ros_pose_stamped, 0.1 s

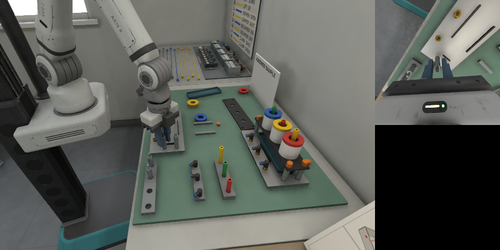R 340 -321 880, 0 0 -100, 87 50 0, 21. Base. Camera 260 -814 1302, 25 76 -59, 94 -33 -3
pose: {position: {x: 0.3395, y: -0.3212, z: 0.8804}, orientation: {x: -0.500, y: -0.866, z: 0.000, w: 0.002}}
gripper: {position: 0.0211}
base: {forward: 0.0000, left: 0.0000, turn_left: 0.000}

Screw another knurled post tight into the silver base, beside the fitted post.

pose: {position: {x: 0.3395, y: -0.3213, z: 0.8804}, orientation: {x: -0.527, y: -0.850, z: 0.000, w: 0.002}}
